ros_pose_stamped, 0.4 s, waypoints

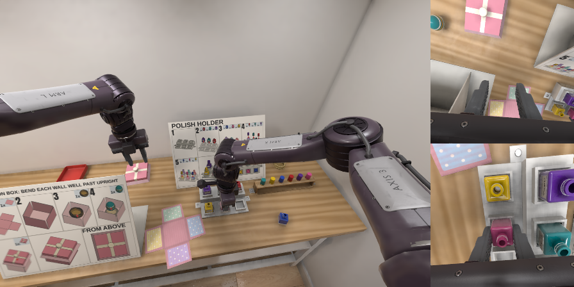R 487 -100 42, -1 0 -100, 100 1 -1, 29. L 610 206 214, 0 0 -100, 17 -99 0, 40. Base. Camera 140 -12 698, 73 -11 -68, -14 -99 0
right_pose: {position: {x: 0.4870, y: -0.1001, z: 0.0424}, orientation: {x: -0.704, y: -0.710, z: 0.000, w: 0.004}}
right_gripper: {position: 0.0295}
left_pose: {position: {x: 0.6099, y: 0.2062, z: 0.2137}, orientation: {x: 0.996, y: 0.086, z: 0.001, w: 0.000}}
left_gripper: {position: 0.0401}
base: {forward: 0.0000, left: 0.0000, turn_left: 0.000}

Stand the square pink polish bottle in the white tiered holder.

right_pose: {position: {x: 0.4869, y: -0.1008, z: 0.0383}, orientation: {x: -0.704, y: -0.710, z: 0.001, w: 0.004}}
right_gripper: {position: 0.0405}
left_pose: {position: {x: 0.6098, y: 0.2061, z: 0.2137}, orientation: {x: 0.996, y: 0.086, z: 0.001, w: 0.000}}
base: {forward: 0.0002, left: 0.0001, turn_left: 0.000}
